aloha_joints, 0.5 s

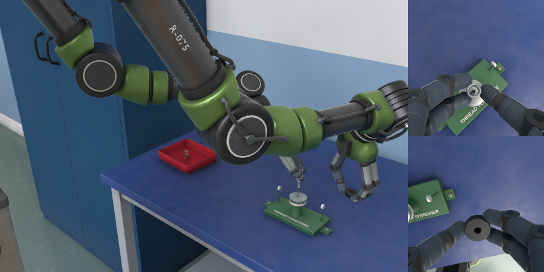R joints 16 23 68 39 -99 81, 589 -296 148, 0 0 -100, -6 -100 0, 17, tips 0 -18 145, 12 16 146, -12 17 146. L joints -27 23 59 51 -70 51, 587 -153 136, 41 -36 -84, -65 -76 1, 7, tips 0 12 146, 12 -13 147, -12 -12 147. Torso joints 816. Base. Camera -198 -751 708, 57 69 -44, 76 -65 -3
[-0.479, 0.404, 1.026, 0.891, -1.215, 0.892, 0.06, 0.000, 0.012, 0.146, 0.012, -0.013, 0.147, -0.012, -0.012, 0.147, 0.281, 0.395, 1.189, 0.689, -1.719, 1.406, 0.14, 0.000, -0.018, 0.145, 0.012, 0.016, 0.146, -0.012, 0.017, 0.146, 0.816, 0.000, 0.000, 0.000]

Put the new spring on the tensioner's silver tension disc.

[-0.478, 0.418, 0.960, 0.906, -1.183, 0.847, 0.00, 0.000, 0.008, 0.145, 0.012, -0.010, 0.146, -0.012, -0.009, 0.146, 0.281, 0.395, 1.189, 0.689, -1.719, 1.407, 0.02, 0.000, -0.007, 0.141, 0.012, 0.009, 0.144, -0.012, 0.009, 0.144, 0.816, 0.000, 0.000, 0.000]
